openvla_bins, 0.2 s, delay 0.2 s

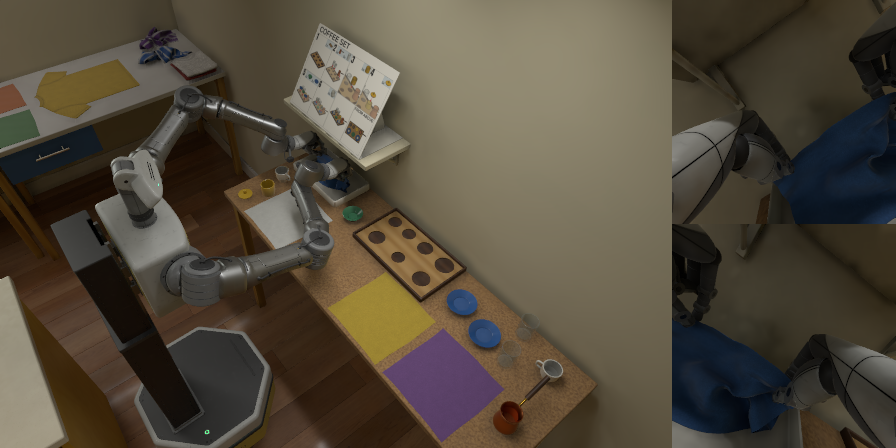R 33 -187 1920, 33 40 85, 72 -70 5, 0, tips 17 42 136, 18 56 136, 7 48 68, -11 47 60. L -66 -297 2008, 47 39 79, -70 72 6, 0, tips 18 -48 134, 17 -62 135, 7 -49 68, -11 -47 60. Base. Camera 1360, -1 -68 -74

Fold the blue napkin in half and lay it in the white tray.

134 129 135 128 128 128 0 128 128 128 128 128 128 128 128 128 128 128 128 134 130 137 128 127 130 0 128 128 128 128 128 128 128 128 128 128 128 128 128 128 128
